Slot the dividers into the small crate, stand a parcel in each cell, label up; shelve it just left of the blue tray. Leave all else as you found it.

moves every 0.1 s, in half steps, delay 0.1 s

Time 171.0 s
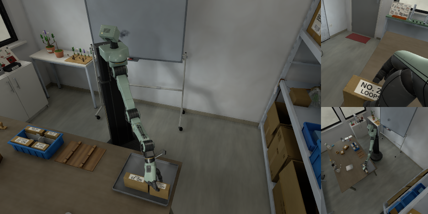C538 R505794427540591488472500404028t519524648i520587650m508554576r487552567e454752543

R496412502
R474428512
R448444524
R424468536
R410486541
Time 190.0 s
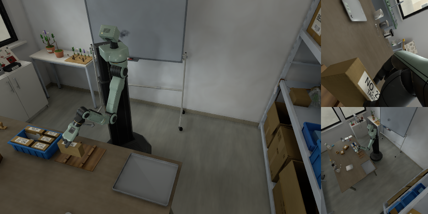C538 R336779501456589514472501404027t520524649i520587650m508554576r487552567e396786577

R403482539
R402484541
R402486541
R401486543
R403486544
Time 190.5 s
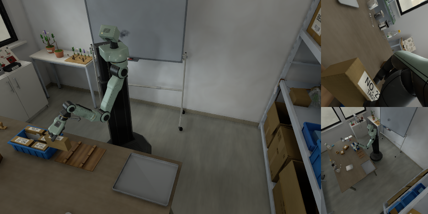C538 R309776512456589514472501404027t520524649i520587650m508554576r487552567e381782580

R404486542
R404488542
R403490544
R403490544
R403490544
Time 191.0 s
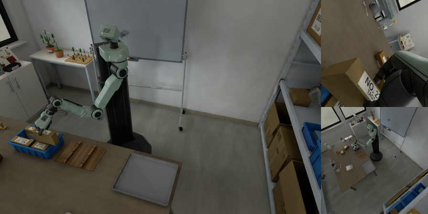C538 R285773522456589514471501404027t520524649i520587650m508554576r487552567e368776583

R403492544
R405494545
R405494545
R405494545
R405496545
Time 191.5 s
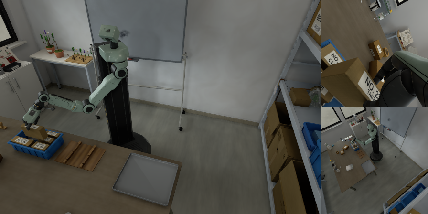C538 R257772534456589514471501404027t520524649i520587650m508554576r487552567e353766589

R411500542
R422504537
R450516524
R478526510
R495518501
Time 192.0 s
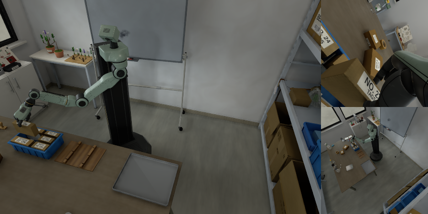C538 R237775544456589514471501404027t520524649i520587650m508554576r487552567e341755594

R501504498
hold
hold
hold
hold
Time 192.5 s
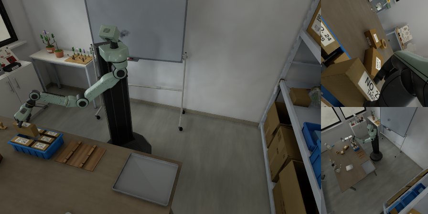C538 R237776544455588514471500404027t520524649i520587650m508554576r487552567e341755594

hold
R501498498
hold
hold
hold
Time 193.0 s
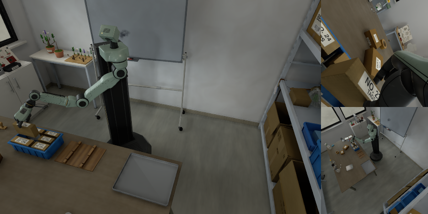C538 R237776543455588514471500404027t520524649i520587650m508554576r487552567e341755594

R504510498
R505520496502502501500
R504526498
R503524499
R503522499
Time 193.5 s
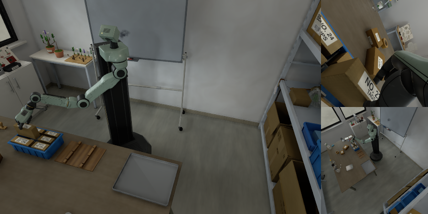C538 R238781543455588515471501404027t520524649i520587650m508554576r487552567e343757594

R503518499
R503518499
R503522499
R500530500
R499538502
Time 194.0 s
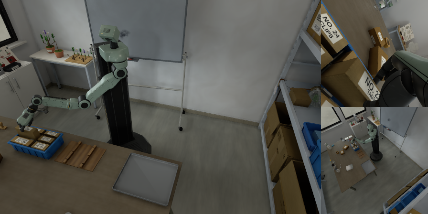C538 R238788543455588515471501404027t520524649i520587650m508554576r487552567e345760594

R499546502
R500548500
R500548500
R500542500
R502530501
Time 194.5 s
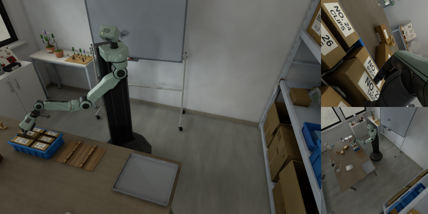C538 R237801543455588515470501404027t520524649i520587650m508554576r487552567e347762595

R502518501
hold
R502500501
hold
hold
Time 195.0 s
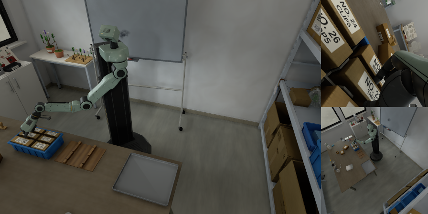C538 R238804543455588515471501404027t520524649i520587650m508554576r487552567e347763596

R500498500t501511498i501489498
Rt500504500i500496500
R500498500t500499500i500501500
hold
Ri500501500
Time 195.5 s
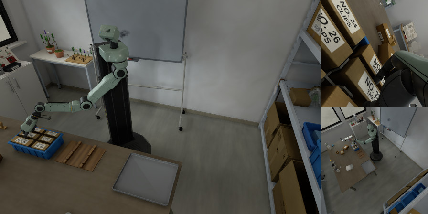C538 R238804543455588515471501404030t520522649i519588650m508554576r487552567e347763596

Rt500499500i500501500
Rt500498500i500502500
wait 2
Rt500498500
hold
Ri501502500
R500496500
R502478501
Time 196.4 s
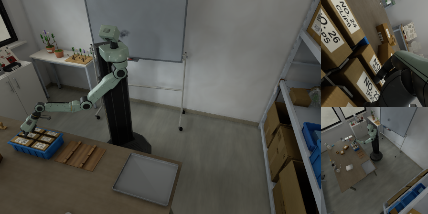C538 R237804543455588515471501404031t520521649i520589650m508554576r487552567e347763596

R504458500498500499500t500497500i500502500
R518452501493502493500t500499500m500499502r500499502
R535460505484504483500t500501500i499500500m500499507r500498506
R552472506479504478500m500498509r500499506
R563478504475502475500m500499509r500499507
